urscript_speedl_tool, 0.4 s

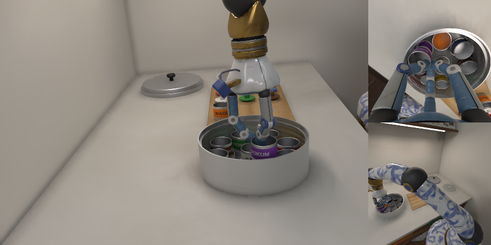R 103 300 649, 4 100 -7, -33 8 94, 0, tips 0 -9 146, 3 4 145, -4 4 144. Base. Camera 388, -4 37 93, 99 10 0

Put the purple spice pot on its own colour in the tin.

speedl(in_tool([0.002, 0.009, 0.094, 0.00, 0.00, 0.00]), a=5)
rq_move(248)
set_thumb([0.000, 0.000, 0.000])
set_index([0.000, 0.000, 0.000])
set_middle([0.000, 0.000, 0.000])
set_base([0.000, 0.000, 0.000])
